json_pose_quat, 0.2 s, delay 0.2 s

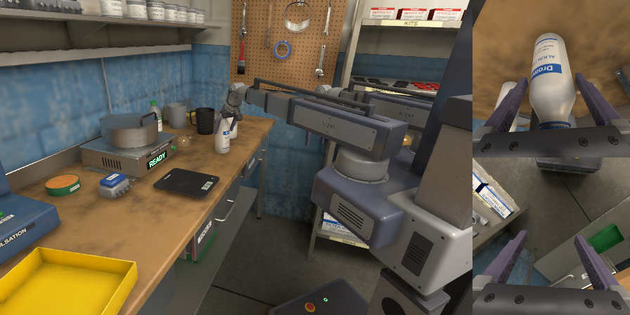R 519 -101 94, 0 0 -100, 0 100 0, 80. L 760 274 119, 44 6 -90, -14 99 0, 80. Camera -390 780 558, 81 -41 -42, -43 -90 4
{"right": {"position": [0.519, -0.101, 0.094], "rotation": [0.000, 0.000, -1.000, 0.001], "gripper": 0.080}, "left": {"position": [0.760, 0.274, 0.119], "rotation": [0.227, -0.070, 0.971, 0.015], "gripper": 0.080}}

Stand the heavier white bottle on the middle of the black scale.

{"right": {"position": [0.519, -0.101, 0.095]}, "left": {"position": [0.773, 0.276, 0.119], "rotation": [0.226, -0.070, 0.971, 0.015], "gripper": 0.064}}
